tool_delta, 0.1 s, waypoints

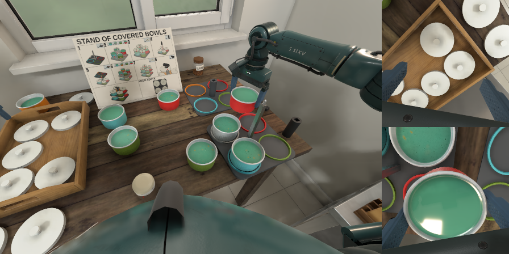R 204 360 484, 0 100 0, -64 0 76, 104. L -464 245 213, 0 100 0, -54 0 -84, 110. Base. Camera 492, 0 74 67, 100 0 0

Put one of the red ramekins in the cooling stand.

R489475501500500503490 L500500500499500500500 B500500500
